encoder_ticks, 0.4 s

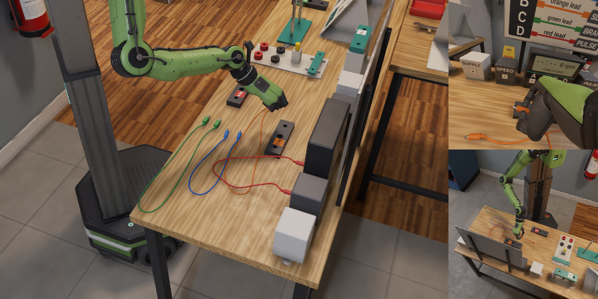R joints -20 36 101 -50 89, 404 -398 84, 32 19 -93, 51 -86 -1, 1, tips 18 35 106, 19 57 108, 7 45 64, -10 42 57. Torso joints 865. Base. Camera -172 -1403 1042, 27 65 -71, 93 -38 0
1820,2453,3197,1483,3062,1,18,35,106,19,57,108,7,45,64,-10,42,57,865,0,0,2048

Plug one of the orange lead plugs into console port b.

1810,2560,3217,1395,3260,0,19,38,104,20,53,106,7,45,65,-10,42,56,865,0,0,2048
